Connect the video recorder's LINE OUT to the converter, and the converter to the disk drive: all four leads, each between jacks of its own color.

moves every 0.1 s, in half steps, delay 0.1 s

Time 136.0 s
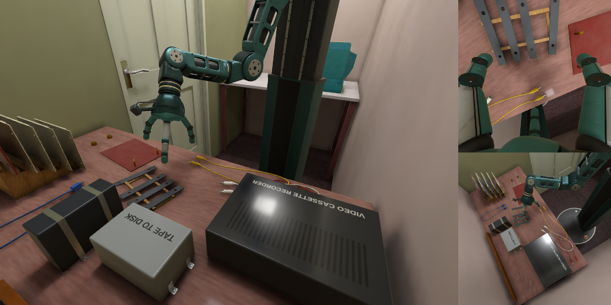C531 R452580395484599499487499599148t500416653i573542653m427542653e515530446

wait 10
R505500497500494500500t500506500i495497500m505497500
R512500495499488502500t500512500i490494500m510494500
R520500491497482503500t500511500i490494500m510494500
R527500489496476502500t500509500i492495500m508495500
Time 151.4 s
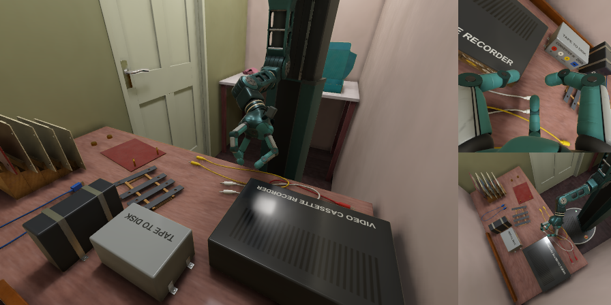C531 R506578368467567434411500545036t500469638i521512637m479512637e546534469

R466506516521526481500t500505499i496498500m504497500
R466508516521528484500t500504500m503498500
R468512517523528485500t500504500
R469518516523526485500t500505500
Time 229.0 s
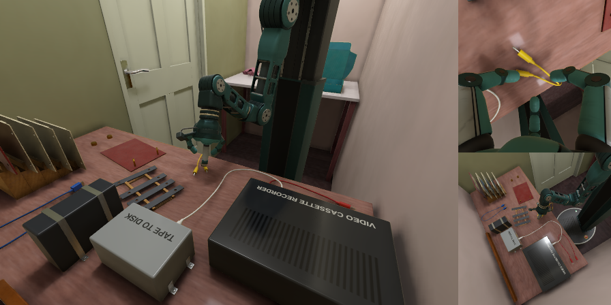C531 R477599406482596521493478597057t500464642i532518642m468518642e528573450

hold
hold
hold
hold
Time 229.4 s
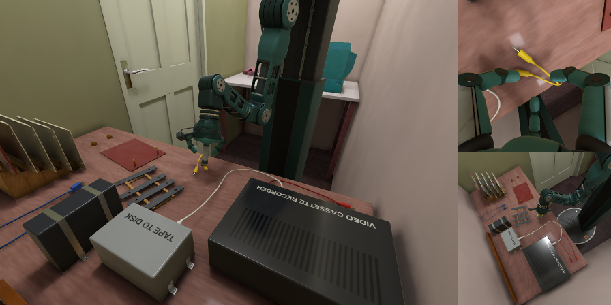C531 R477599406482596521494478597057t500464642i532518642m468518642e528573450

hold
hold
hold
hold
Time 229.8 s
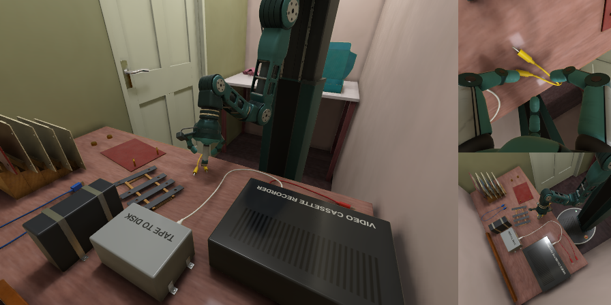C531 R477599406482596521493478597057t500464642i532518642m468518642e528573450

hold
R499496502494500501500t500501499i498499498m502499498
R496492505490500500500t500507495i493496495m507496495
R494490508484498500500t500512495i489494495m511494495
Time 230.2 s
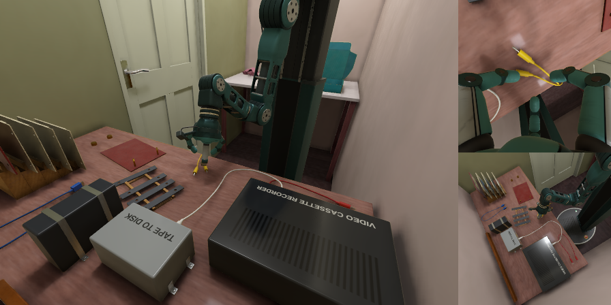C531 R477598407482597516493483598047t500468639i528516638m472516638e528574451

R494488511479498501500i490494497m510494497
R494486513474498500500i495497499m505497499
R490482515470498501500i495497500m505497500
R489480517467500502500t500502500
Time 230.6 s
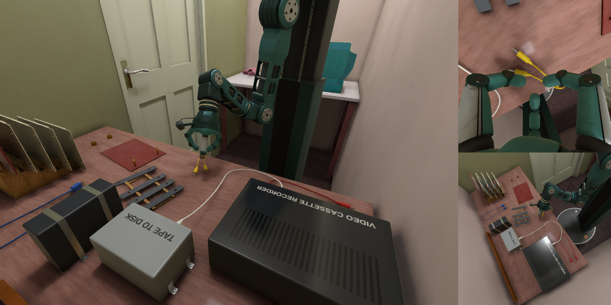C531 R475595409482598498492501600030t500476636i520512637m480512637e532574456

R488480518466500500500t500502500i500500499m500500499
R489482520466498500500t500504499i498499498m502499498
R489482520467498502500t500501500i499499500m501499500
R489482517469500503500i499499500m501499500
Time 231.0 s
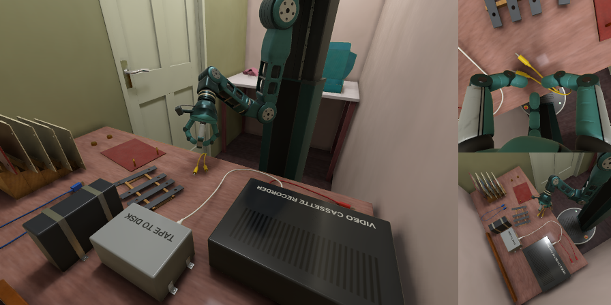C531 R472590413481593470491529595025t500479636i517510636m482510636e536575460

R490484515469500503500t500502499i496498499m504498499
R493486512473500501500t500501500i499500500m501500500
R492488509479500501500t500503499i497498499m503498499
R495492506484500500500t500500501i502501501m499501501
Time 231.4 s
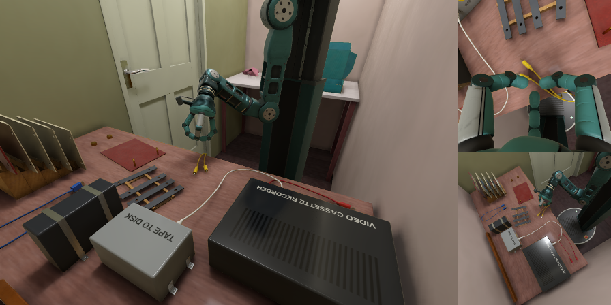C531 R471586415480586452491547588020t500481636i515509635m485509635e539575461

R499494504489500501500
Ri502501501
R500500500
hold
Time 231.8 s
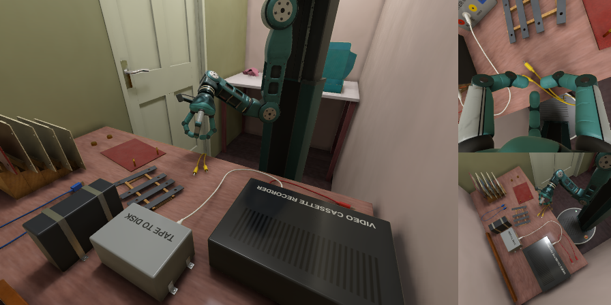C531 R470586415479584449490550586023t500480637i517510636m483510636e540575461

hold
B500500502
B499500508
B498500518
B497500528
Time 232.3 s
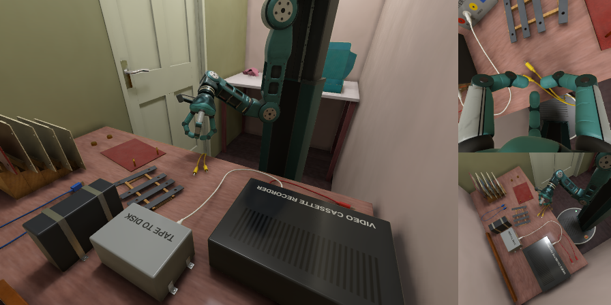C531 R473586412481584449487550586023t500480637i517510636m483510636e541575461

B497500536
B496500544
R501500498 B495500552
B494500559
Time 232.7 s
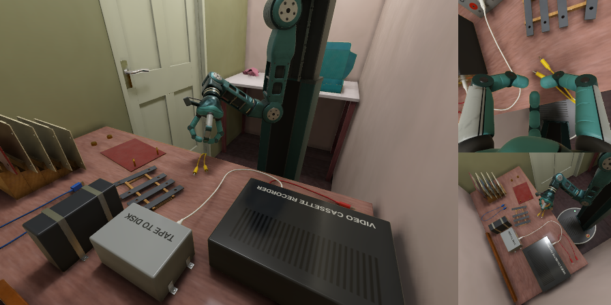C531 R484586403489584447475550583023t500480637i517510636m483510636e544575460

B494500565
B493500569
B493500574
B492499577
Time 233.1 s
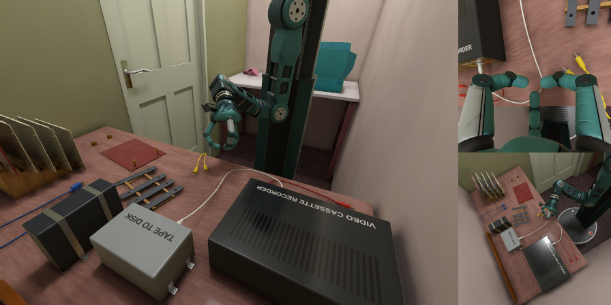C531 R503586392500584446458550576023t500480637i517510636m483510636e549575461

B492499580
B492499581
B492499581
R500500500500498500500 B492499580
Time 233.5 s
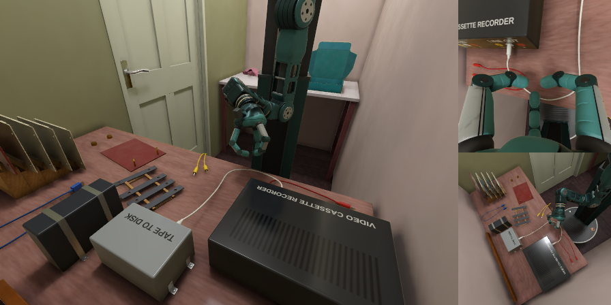C531 R527586385514584447440549563023t500480637i517510636m483510636e555575463

B492499577
R500500500 B493499573
B493499569
B494499565
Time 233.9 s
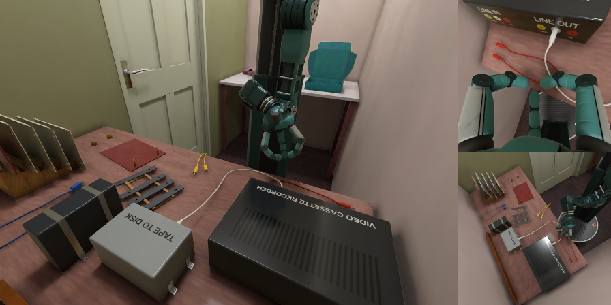C531 R547586383524584451429549550023t500480637i517510636m483510636e559575466

B494500559
B495500551
B496500544
B497500536
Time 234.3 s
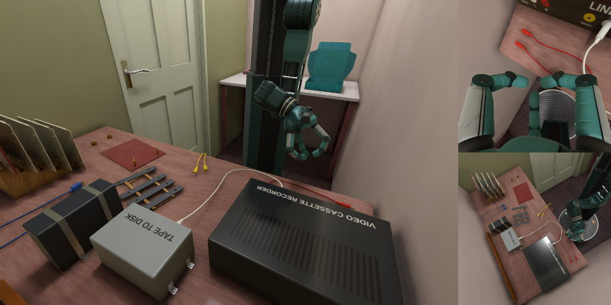C531 R564586385532584456422549538023t500480637i517510636m483510636e562575468

R498500499 B497500527
B498500518
R497500500500502500500 B499500509
B505500503
